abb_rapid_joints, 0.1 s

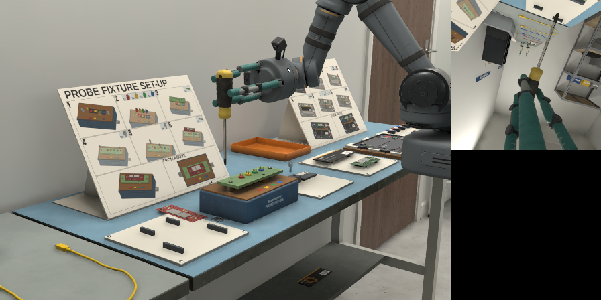R joints -70 58 29 131 76 96 -69, 417 502 269, 9 99 -7, -51 -2 -86, 44. Torso joints 664. Base. Camera -336 1474 429, 59 -77 -23, -79 -61 1
MoveAbsJ [-70.0,57.6,28.8,130.8,76.1,95.9,-69.2], vmax, fine, tool0;
g_MoveTo 43.9;
Set_torso [663.9];
Set_base [0.0,0.0,0.0];

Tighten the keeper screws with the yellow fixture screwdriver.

MoveAbsJ [-75.0,63.6,29.2,130.2,75.5,96.2,-69.1], vmax, fine, tool0;
g_MoveTo 35.2;
